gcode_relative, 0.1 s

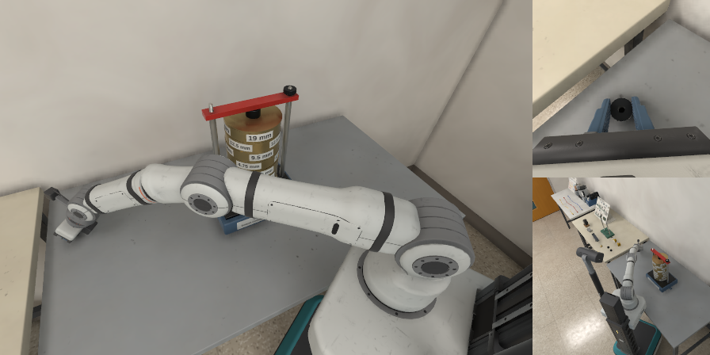R 881 328 779, 59 24 -77, 37 -93 0, 32. Base. Camera 150 394 1489, 39 -59 -70, -82 -57 3

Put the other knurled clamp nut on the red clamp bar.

G91 G1 X0.1 Y0.0 Z8.5 A0.0 B0.0 C0.0 S14.8
